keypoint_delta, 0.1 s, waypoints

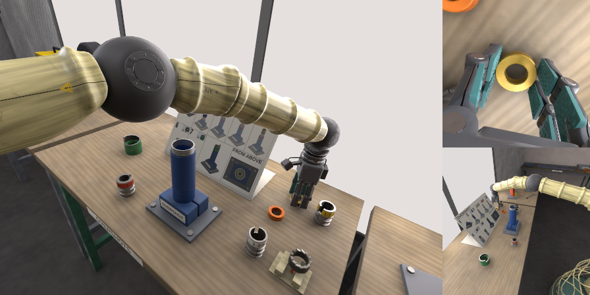R 286 496 523, -1 100 0, 23 0 97, 45. Camera 520, 4 53 85, 100 -7 0

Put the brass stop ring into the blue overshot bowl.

R500498500502500512498500488
